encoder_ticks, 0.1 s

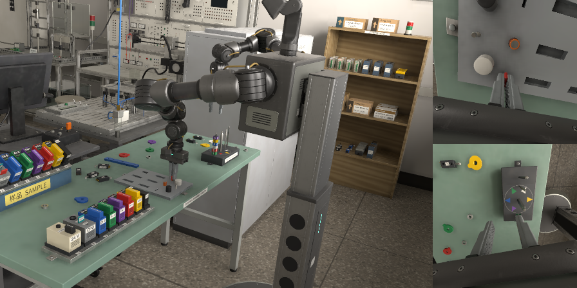R joints 110 42 -120 108 -71 9 50, 504 -321 242, 0 0 -100, -97 -24 0, 39. L joints 78 11 -113 95 -65 -14 86, 450 95 33, 0 0 -100, 100 5 0, 5. Torso joints 806. Base. Camera -517 1531 761, 45 -84 -31, -86 -50 9
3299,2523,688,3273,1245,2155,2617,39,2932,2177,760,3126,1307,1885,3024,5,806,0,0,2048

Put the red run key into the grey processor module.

3299,2523,688,3273,1245,2155,2617,39,2939,2179,764,3136,1300,1889,3031,0,806,0,0,2048
